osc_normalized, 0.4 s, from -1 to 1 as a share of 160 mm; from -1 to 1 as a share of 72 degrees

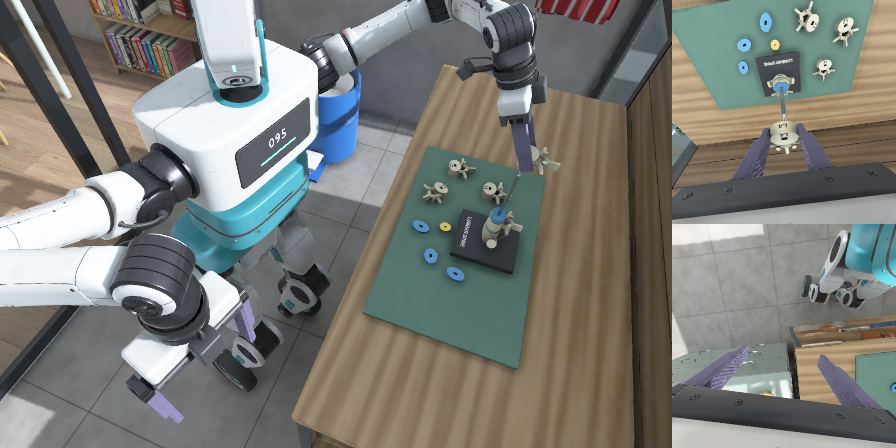R 347 -371 280, 0 0 -100, 0 100 0, 128. L 537 289 305, 42 11 -90, -26 96 0, 49. Base. Camera 600 -444 889, -35 50 -79, 80 60 2

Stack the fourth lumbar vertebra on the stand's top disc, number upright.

[0.000, 0.000, 0.000, 0.000, 0.000, 0.000, -1.00, -0.006, 0.009, -0.051, -0.001, 0.000, 0.004, 0.29, 0.000, 0.000, 0.000]
